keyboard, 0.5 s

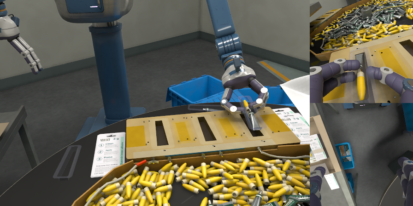R -427 280 738, -1 100 0, 100 1 -10, 126, tips 0 -75 146, 12 74 147, -12 74 147. L 229 389 616, 6 48 -88, -95 29 9, 12, tips 0 16 129, 12 -10 129, -12 -16 131. Camera 460, -3 49 87, 100 5 0

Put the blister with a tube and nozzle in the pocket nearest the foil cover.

L> d1 f9 s4 x12
